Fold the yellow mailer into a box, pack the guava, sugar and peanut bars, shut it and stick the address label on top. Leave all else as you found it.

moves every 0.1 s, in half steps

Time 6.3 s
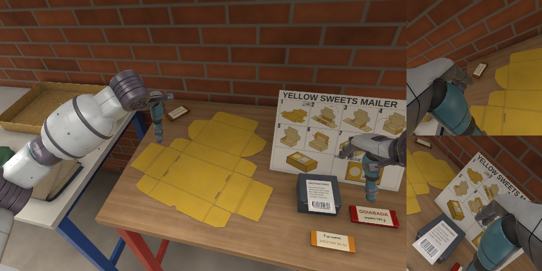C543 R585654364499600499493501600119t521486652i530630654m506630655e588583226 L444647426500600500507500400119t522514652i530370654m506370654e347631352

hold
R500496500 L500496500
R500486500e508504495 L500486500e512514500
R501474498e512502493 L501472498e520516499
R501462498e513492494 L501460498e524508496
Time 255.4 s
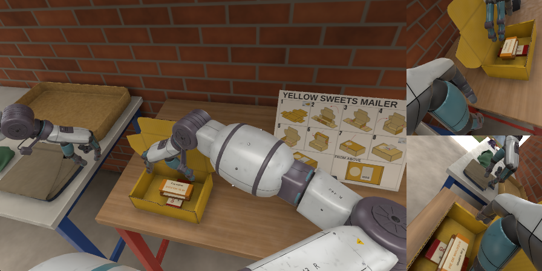C543 R451668387501599510405498531119t521481649i529631653m506632652e563621305 L378665406500600500411500455012t522465653i523420654m508445592e254595344

Rt500504503i493500500m502428464 Lt501482495i502516495m500500496
Rt500505502i494499499m503439445 Lt502480494i503519494
Rt500503501m503469455 Lt501486495i502513496m500500496
Rm501493483 Lm500500496
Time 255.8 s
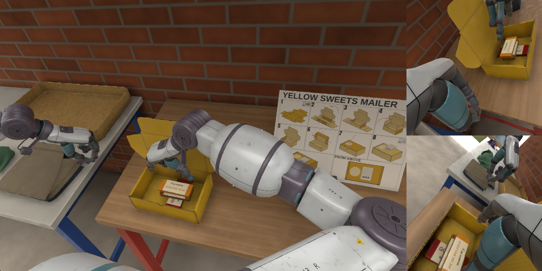C543 R451668387501599510405498531085t521486652i522626654m508556600e563621305 L378665407500600500411500455000t523450649i526434650m508445588e254595344

Rm500498492 Lm500500496
Rm500499495 Li501506498m500500496
Lt499513504i498486505m500500504
Lt499515504i498484505m500500504
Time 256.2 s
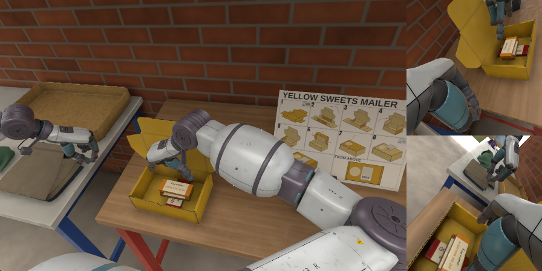C543 R451668387501599510405498531083t521486652i522624654m508554593e563621305 L378665406500600500411500455000t522452650i525432652m508446585e254595344

Lt499514503i498486503m500500504
Lm500500503
hold
Lt500500501m500500503 B498499500
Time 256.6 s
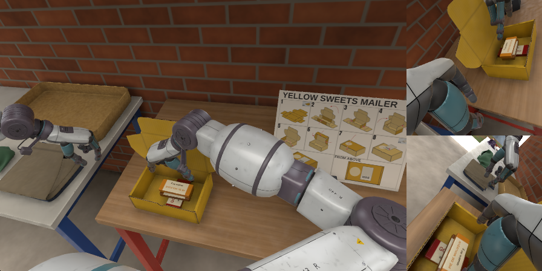C543 R451668387501599510405498531083t521486652i522624654m508554593e563621305 L378665406500600500411500455013t521465653i523418655m509446590e254595344

Lm500500503 B495494500
Lt500499500 B489488500
B483481500
B478476499
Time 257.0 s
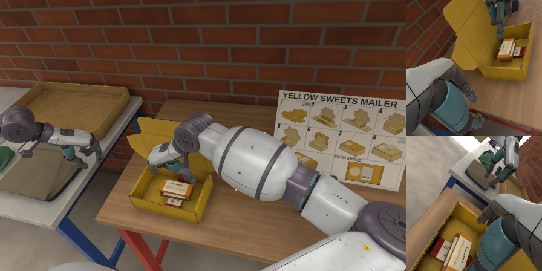C543 R453668382502599510405498531083t521486652i522624654m508554593e566621300 L380665402500600500411500455012t521464653i523418655m509446593e256595339

B474471499
B471467499
B468464499
B467463499
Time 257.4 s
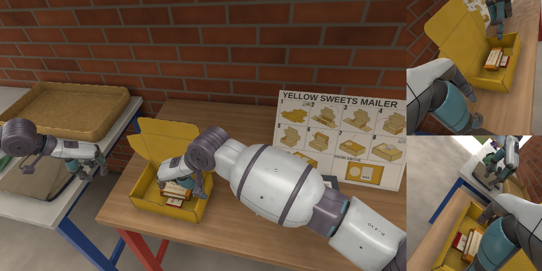C543 R462668367501599510405498531083t521486652i522624654m508554593e575621285 L390665387500600500411500455012t521464653i523418655m509446593e265595325

B466462499
B467463499
B468465499
B471468499
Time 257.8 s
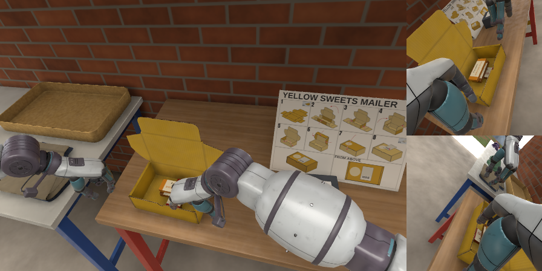C543 R473667349501599510405498531083t521486652i522624654m508554593e586621266 L401665369500600500410500456012t521464653i523418655m509446593e276595308

B474471499
B479476499
B484481499
B489487499
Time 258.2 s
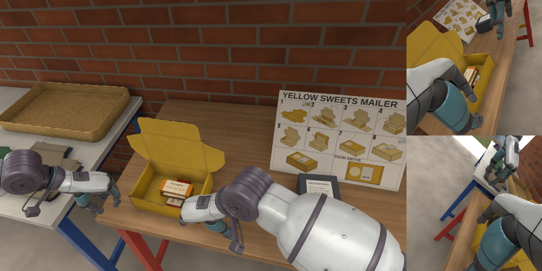C543 R481667336501599511405498532083t521486652i522624654m508554593e593621254 L408664357500600501410500456012t521464653i523418655m509446593e283595296

B494494500
hold
hold
hold
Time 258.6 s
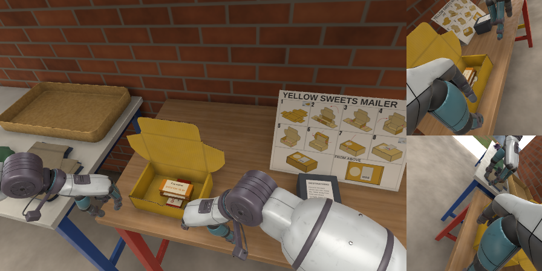C543 R481668335501599510405498532083t521486652i522624654m508554593e594621252 L409665355500600500410500456012t521464653i523418655m509446593e284595294

hold
hold
hold
hold
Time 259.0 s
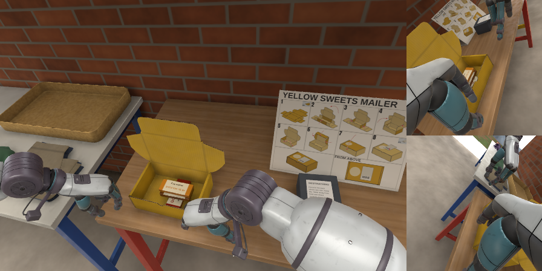C543 R482668335501599510405498532083t521486652i522624654m508554593e594621252 L409665355500600500410500456012t521464653i523418655m509446593e284595294

hold
hold
hold
hold
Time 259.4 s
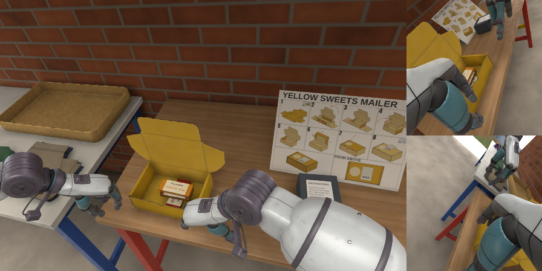C543 R481668335501599510405498532083t521486652i522624654m508554593e594621252 L409665355500600500410500456012t521464653i523418655m509446593e284595294

hold
hold
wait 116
R502498504499502502500t500503501i499500500 L502500504500498500500
R512494522496512509500t500509501i499496500 L513502525502484501500i500501500
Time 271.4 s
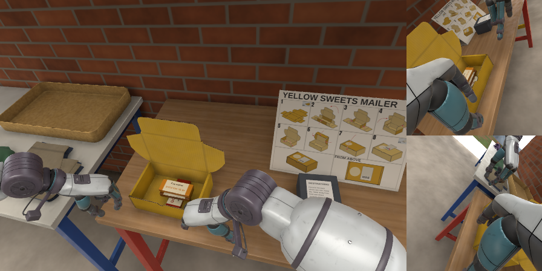C543 R482667335501599510405498532082t521487652i522624655m508554593e594621252 L409665355500600500411500455012t521464653i523418655m509446593e284595294

R522488543495522518500t500511501i500494500 L525504547502470501500t500495499i500505499m500500498
R531488556493526522500t500512501i500495500 L533506559503464502500t500499500i500501500m500500501
R531488558494528525500t500506500i500496500 L535506563502462504500t500496499i500504499m500500499
R531488556494528525500t500506500i500496500 L534506562502460504500t500501501i500498501m500500501
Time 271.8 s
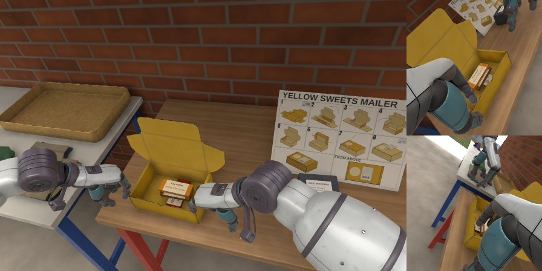C543 R486665345489599506413487548065t521500653i521617655m508554593e594623250 L414666366498600501423499436008t521462653i523421655m509446593e290599303

R533488552495530523500t500505500i500496500 L533506559503460502500t500499500i500501500m500500499
R534488551493530522500t500505500i500496500e504504486 L533506559505462503500t500502501i500498501m500500501
R532490549495528523500t500505500i500496500e503504488 L535506561505462503500i500499500
R532492549494528525500t500505500i500496500 L534506562505462503500e557524559
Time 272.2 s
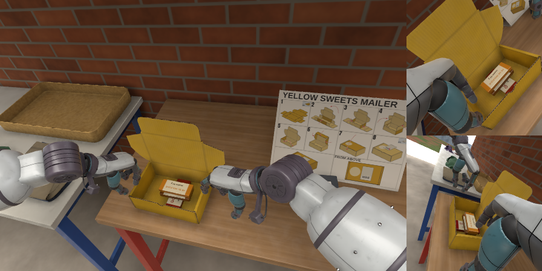C543 R492662355474596505428477565056t522506653i521611655m508554593e595624247 L421667378496600501443499418010t521463653i523420655m509446593e300606315

R533496548494528525500t500505500i500496500 L534508562505462503500e559522557
R535494546495528523500t500504500i500496500 L531514558505462503500
R531494544495528523500t500504500i500496500 L528526552504466505500
R529496543495530523500t500504500i500496500 L523552541502480504500
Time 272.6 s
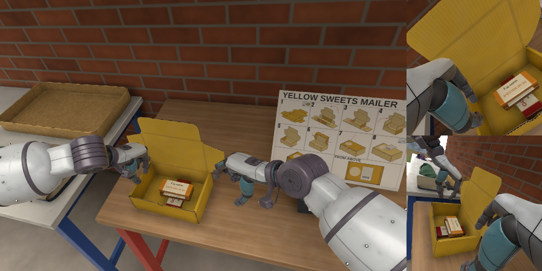C543 R498661365459591507447470579049t521511653i521606655m508554593e595627245 L427670390494600501466499406010t521463654i523419655m509446593e312611325

R531498544495530523500t500504500i500496500 L515576531502492501500
R531498541495528523500t500504500i500496500 L507592519
R529498540494528525500t500504500i500496500 L503594507e513534499
R528498537492530523500t500504500i500495500 L500582500e509528497
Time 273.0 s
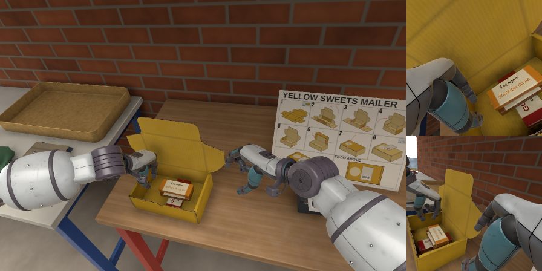C543 R504660374446583512469468589041t522516653i521601655m508554593e594630243 L430687394494600501470499405010t521463654i523419655m509446593e317619327

R528500537493530522500t500504500i500495500 L498564499e505522496
R527504536495528523500t500504500i500495500 L498550499e505520496
R525506535495528523500t500503500i500495500 L500538500e504514498
R522506536495530523500t500503500i500495500 L500530500
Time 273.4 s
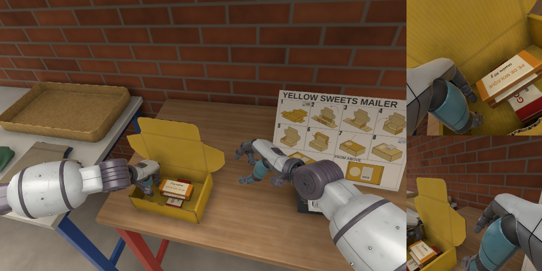C543 R509660382436575519493470595034t521521653i522595655m508554593e593632243 L430698394494600502469500405010t521463654i523419655m509446593e318622327

R520506535495530523500t500503500i500495500e494510501 L500524500
R518510535493528522500t500504500i501495500e492516502 L500520500
R518510535493528522500t500504500i501495500e487526501 L498524499
R515514536492530523500t500504500i500495500e480542501 L498526499
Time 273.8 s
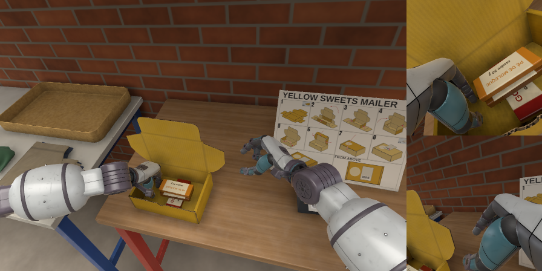C543 R512661388431566528514475596027t521524653i522590655m508554593e592635243 L430700395494600503469501405010t521463653i523420655m509446593e319623326

R512514536493530522500t500504500i500495500 L498526499499500502500
R509516537493530522500t500504500i500496500
R503514535493528522500t500504500
R485516538495524518500t500504500
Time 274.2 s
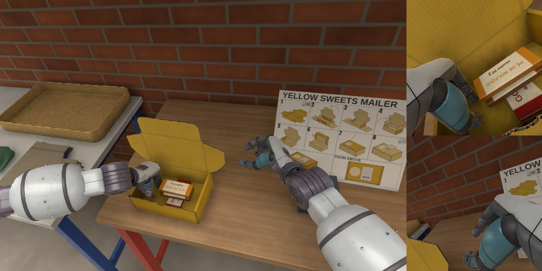C543 R514663396427555540539485591019t522530653i523584655m508554593e585647244 L430700395494600503470501405010t521463653i523420655m509446593e319624327

R464516541497516512500t500503499i501495499 Lt501500500i500500501
R446518536t500501500i500499500
R443516530500504500500t500501500
R462510518 Li500499500
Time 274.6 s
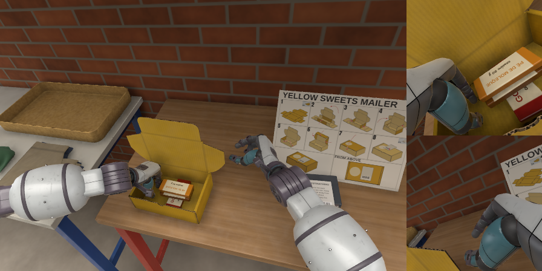C543 R505666403427552545546489588016t522532653i523582655m508554593e575657249 L430700395494600503470501405010t521464653i523421655m509446593e319624326

R485506509
hold
Li500499500
Lt501499499
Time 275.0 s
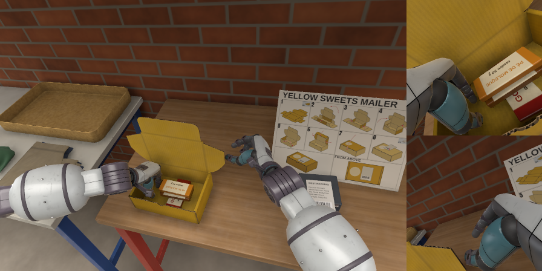C543 R504666403427552545547489588016t522533653i523583655m508554593e573659250 L430700395494600503470501405010t521464653i523421655m509446593e319624326

hold
R500502507e503494502
R502502508e504492505 Lt501497500i500501500m500500499
Lt501493499i501505499m500500497
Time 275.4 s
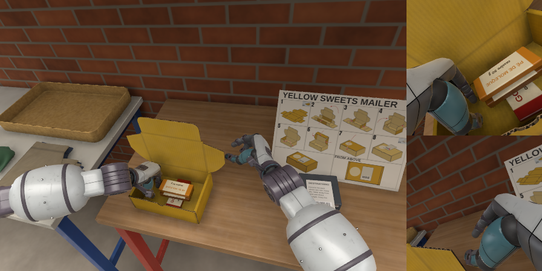C543 R504666404427552545547488588016t522533653i523583655m508554593e573658251 L430700395494600503470501405011t521464653i523421654m509446593e318624326

Lt501488497i501510497m500501496
R500504504 Lt502487497i502512497m500500496
Lm500500496
R498502499t500498500i500503500 Lt500498500i501508498m500500496
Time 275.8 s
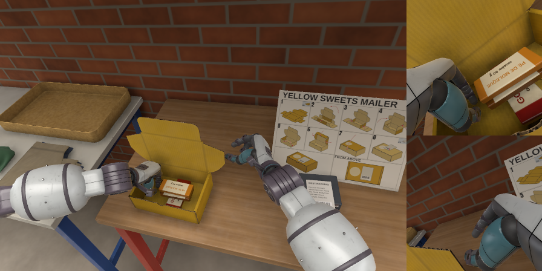C543 R504667405428552545547489588016t522533653i523583655m508554593e573658251 L430700396494600504470502405000t523452650i524425653m509446587e319624326

R495500490500502500500t499494500i499506500 L497524491t498511503i499495501m500501500
R491500480t500492500i499508500 L497526491t499511503i499495502m500498504
R485502469 Lt499509502i499495502m500498505
R481502466 Lt499509502i499496502m500500503
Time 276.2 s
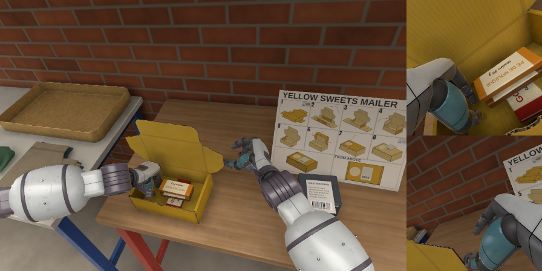C543 R502666399428552546548488587026t521526653i522591655m508554593e573661247 L430700395495600504470502405005t521459652i523422654m509444591e318624326

R474508467497498501500 Lt500508502i499496502m500500502
R470506473496496502500 L498528496t500508502m500501502
R464508479496494502500t501497501 Lt500508502i499495501
R457508486494490501500t501496501 Lt500508502i499494501
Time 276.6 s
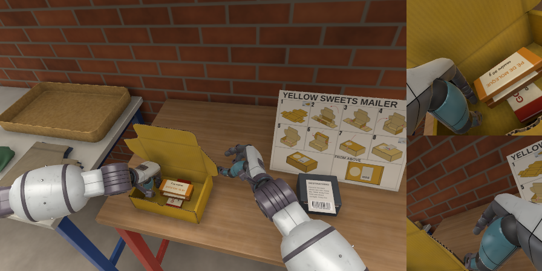C543 R495667393426552543545490589026t521526653i522591655m508554593e573663244 L430700395494600504470502405006t521461653i523423655m509446593e318624326

R453506498492486502500e508478524
R454502513491484503500e509464541 Lt500509502i499494501
R455504526488482504500t502497500e506460554 Li499493501
R457504529488484504500t502499500i500499499e500464555 Lt501510502
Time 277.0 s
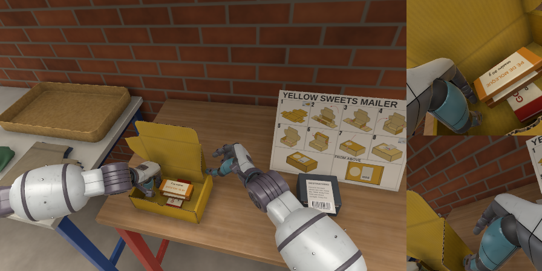C543 R486667394421553530534498594030t521523653i522591655m508554593e574658251 L430700395494600503470502405006t521460653i523422655m509446593e319624326

R466502523492490502500i500499500e493482541 Lt501511502
R473498516e488498523
R476500511t502502500 Lt501512502i499492501
R476498511t501502500i500497500 Li499492502
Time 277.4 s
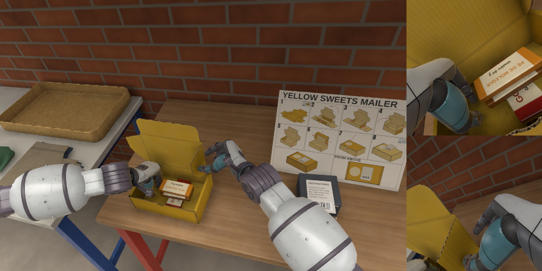C543 R480667397420553527531500595028t521524653i522591655m508554593e572656257 L430700395494600503470501405007t521461653i523422654m509446593e319624326

R482500510t501506500i501494500 Lt501513502
R487502509t501509500i501494500 Li499492502
R493504507t501511500i501494500 Lt501512503
R495504508t500511500i500494500 Li499491502
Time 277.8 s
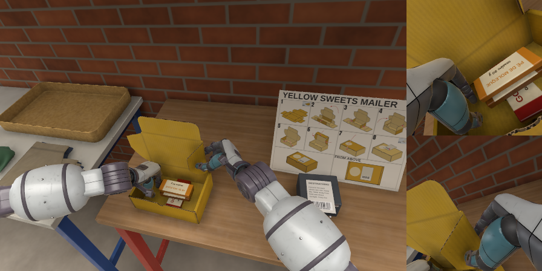C543 R478667397420553527532500595015t521533653i523583655m508554593e570657259 L430700395494600503469501405009t521463653i523421655m509446593e319624326

R493504510t500497500i500494500
R492506509i500494500 Lt501512502
R493506507t501507498i501494498m500500499
R493504507m500500498 Lt501513502
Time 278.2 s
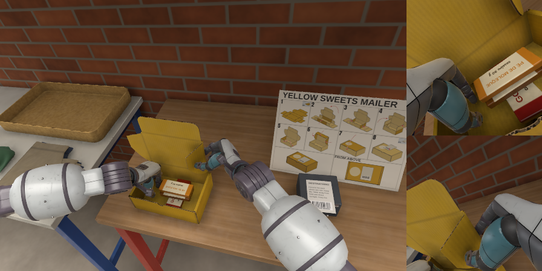C543 R477667398420553527532500595012t521533653i524578654m508554592e569657259 L430700395494600503469501405009t521463654i523421655m509446593e319624327

R494504506m500500497
R492502505i501495499m500500497
Ri501494499m500500497
R494504506t501506499i501493498
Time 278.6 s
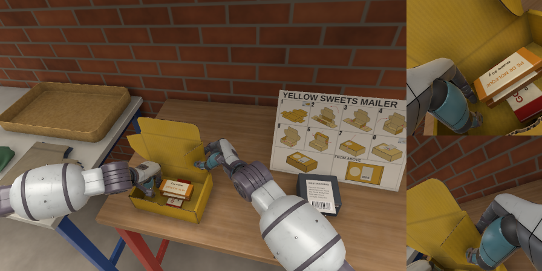C543 R476667398420553527532500595008t521537652i524576654m508554588e568658260 L430700395494600503469501405009t521463654i523421655m509446593e319624327

R496504507t502507499i501493498m500500498 Li499491501
R497504508t502508498i501493498m500500498
R501502510t501508498i501493498 Lt502513501
R501502510t501509498i501493498m500500498 Lt502513501
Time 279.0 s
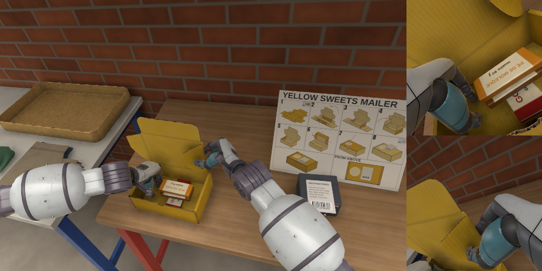C543 R476667399420553527532500595003t521540652i524573653m509554586e568658260 L430700395494600503469501405011t521464653i523420655m509446593e319624327

R501502510t501509498i501493498
Rm500500497 Li499493502
R501502506m500500496
Lt502509502
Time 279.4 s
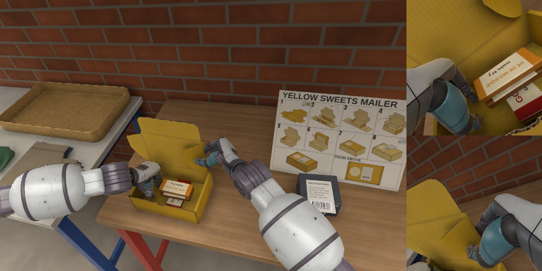C543 R476667400420553527532500595000t522543652i525571652m509555582e568657261 L430700395494600503469502405014t521467653i523420655m509446593e319624326

Ri501494499m500500497 Lt501507502i499494501
Rt500507498m500501497 Lt501506502
hold
Rt500508498i501494498 Lt501506501
